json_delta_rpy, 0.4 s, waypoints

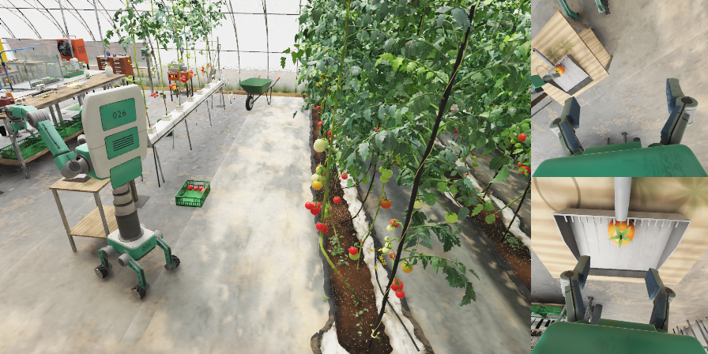R 626 -141 830, 21 5 -98, -20 98 0, 83. L 584 253 1175, 0 0 -100, 0 100 0, 116. Base. Camera -1888 1274 2020, 41 -78 -47, -88 -48 2

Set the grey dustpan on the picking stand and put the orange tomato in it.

{"right": {"position": {"x": -45.2, "y": -13.9, "z": 58.7}, "rotation": {"roll": -0.3, "pitch": 0.6, "yaw": 0.0}, "grip": 0.76}, "left": {"position": {"x": 0.1, "y": -0.3, "z": 0.1}, "rotation": {"roll": 0.1, "pitch": -0.1, "yaw": 0.0}}, "base": {"forward": 0.0, "left": -0.1, "turn_left": 0.0}}
